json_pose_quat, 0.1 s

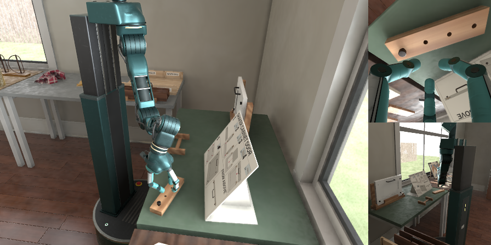R 410 -354 87, 28 6 -96, 74 63 25, 35, tips 0 -26 152, 22 13 152, -22 13 153. Base. Camera 688 -969 712, -30 83 -47, 94 35 2
{"arm": {"position": [0.410, -0.354, 0.087], "rotation": [0.113, 0.423, 0.895, 0.089], "gripper": 0.035, "thumb": [0.000, -0.026, 0.152], "index": [0.022, 0.013, 0.152], "middle": [-0.022, 0.013, 0.153]}, "base": [0.000, 0.000, 0.000]}

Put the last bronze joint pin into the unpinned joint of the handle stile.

{"arm": {"position": [0.398, -0.382, 0.094], "rotation": [0.045, 0.412, 0.909, 0.032], "index": [0.023, 0.013, 0.152], "middle": [-0.023, 0.013, 0.153]}}
